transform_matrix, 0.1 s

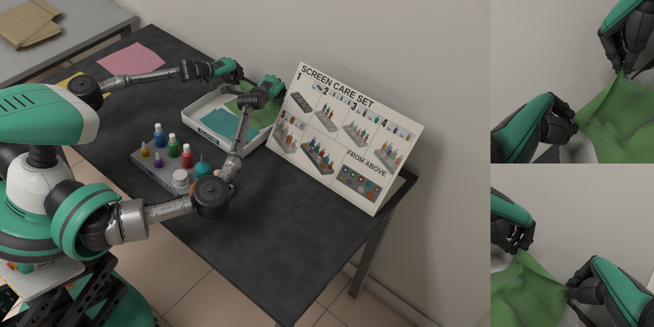R 847 -228 100, 48 10 -87, 85 18 49, 0, tips 13 40 126, 21 51 126, 4 48 126, -12 47 121, -28 49 109. L 861 -74 71, 47 -16 -87, -84 23 -49, 0, tips 15 -45 123, 21 -57 126, 4 -52 124, -13 -49 122, -28 -52 109. Base. Camera -159 -912 1124, 52 41 -75, 62 -78 1
right matrix: -0.205 0.854 0.479 0.847 0.979 0.181 0.097 -0.228 -0.004 0.488 -0.873 0.100; gripper: 0.000; thumb: 0.013 0.040 0.126; index: 0.021 0.051 0.126; middle: 0.004 0.048 0.126; ring: -0.012 0.047 0.121; little: -0.028 0.049 0.109
left matrix: -0.278 -0.840 0.467 0.861 -0.960 0.231 -0.156 -0.074 0.023 -0.492 -0.871 0.071; gripper: 0.000; thumb: 0.015 -0.045 0.123; index: 0.021 -0.057 0.126; middle: 0.004 -0.052 0.124; ring: -0.013 -0.049 0.122; little: -0.028 -0.052 0.109
base: 0.000 0.000 0.000

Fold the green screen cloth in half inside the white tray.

right matrix: -0.205 0.874 0.440 0.838 0.979 0.181 0.096 -0.227 0.004 0.450 -0.893 0.096; thumb: 0.016 0.061 0.119; index: 0.020 0.039 0.121; middle: 0.004 0.043 0.123
left matrix: -0.277 -0.860 0.428 0.853 -0.960 0.231 -0.158 -0.074 0.037 -0.454 -0.890 0.070; thumb: 0.017 -0.053 0.119; index: 0.020 -0.048 0.123; middle: 0.004 -0.052 0.123; little: -0.027 -0.052 0.109
